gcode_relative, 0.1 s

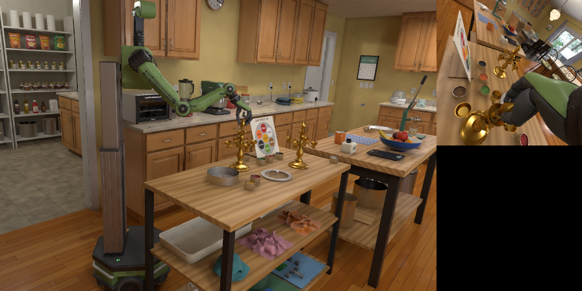R 664 -178 287, -3 -2 -100, 100 -3 -3, 22, tips 15 26 125, 24 62 126, 6 65 125, -10 43 55. Base. Camera 219 -1988 640, 16 95 -26, 99 -15 5

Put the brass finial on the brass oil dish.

G91 G1 X0.2 Y-0.3 Z-3.3 A0.0 B0.0 C0.0 S7.4
